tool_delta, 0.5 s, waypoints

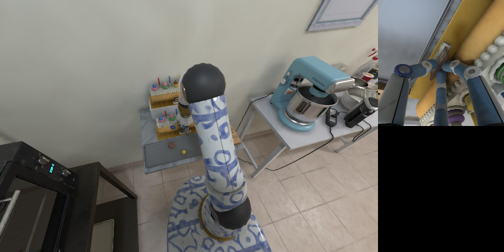R -24 671 526, -4 99 15, -26 -16 95, 8, tips 0 -15 147, 8 6 147, -9 6 147. Base. Head -14 51. Camera 723, 0 78 63, 100 0 0

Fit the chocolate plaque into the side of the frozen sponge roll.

R503500439500500500545t500477500i523513500m478513500 E501500
